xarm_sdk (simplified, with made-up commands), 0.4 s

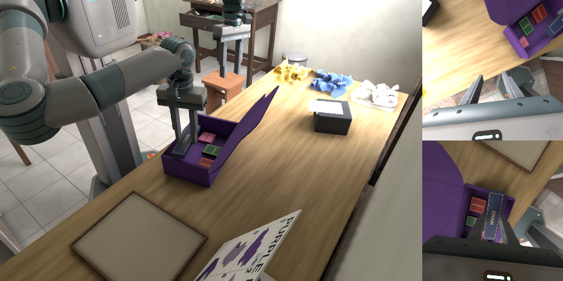R 536 -161 110, 0 -1 -100, -96 -27 0, 38. L 504 165 178, 1 -11 -99, -38 -92 9, 56. Base. Camera 950 -649 617, -43 64 -63, 85 53 -4
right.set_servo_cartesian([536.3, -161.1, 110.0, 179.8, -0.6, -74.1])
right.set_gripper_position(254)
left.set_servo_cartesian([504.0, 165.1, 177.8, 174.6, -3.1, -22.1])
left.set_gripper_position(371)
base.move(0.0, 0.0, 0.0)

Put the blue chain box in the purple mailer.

right.set_servo_cartesian([528.4, -135.8, 34.3, 180.1, -0.4, -82.1])
right.set_gripper_position(171)
left.set_servo_cartesian([503.8, 164.9, 177.8, 174.6, -3.0, -22.1])
